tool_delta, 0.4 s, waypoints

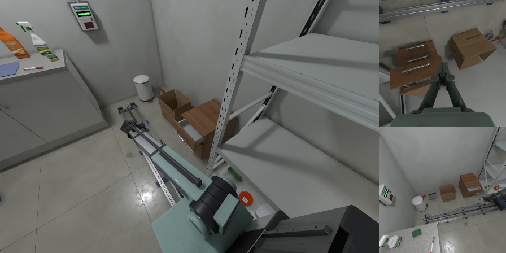R -357 811 690, 26 80 54, -59 -32 74, 0. Base. Camera 1350, 0 74 67, 100 0 0

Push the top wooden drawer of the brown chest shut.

R409390597502495462500
